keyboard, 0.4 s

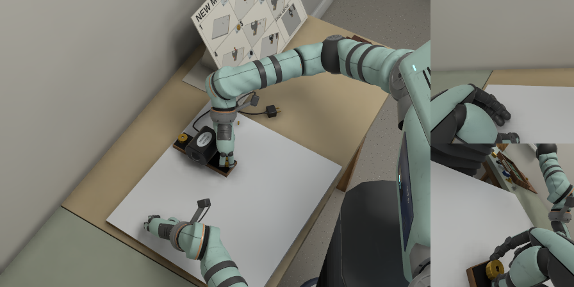R 28 1287 862, -1 100 -1, -5 -1 -100, 4, tips 4 28 105, 24 52 106, 6 37 63. L -122 1304 702, 0 78 63, 100 2 -3, 20, tips 12 -23 104, 17 -55 105, 4 -56 105. Base. Camera 1336, 0 82 58, 100 0 0

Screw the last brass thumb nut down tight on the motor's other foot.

R> x4 thumb 2 2 -3 index -2 1 -1 L> z10
